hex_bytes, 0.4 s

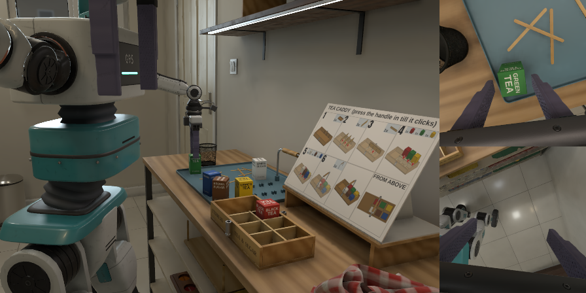R -114 15 455, 0 100 0, -11 0 -99, 128. L -105 341 1431, 0 100 0, 22 0 -98, 68. Base. Camera 432, 0 21 98, 100 -1 0

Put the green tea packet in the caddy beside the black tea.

8008008008008008000007FE7FB8EC8017F87FF783800800800
